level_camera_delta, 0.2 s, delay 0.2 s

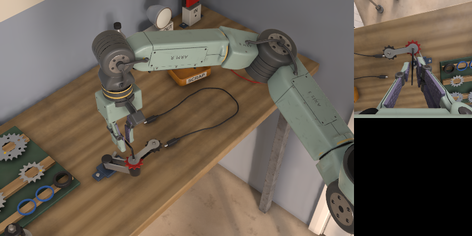R -123 818 715, 0 100 0, -81 0 -59, 16. Camera 940, 0 72 69, 100 0 0

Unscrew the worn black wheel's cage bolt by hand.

R501486501500505500500
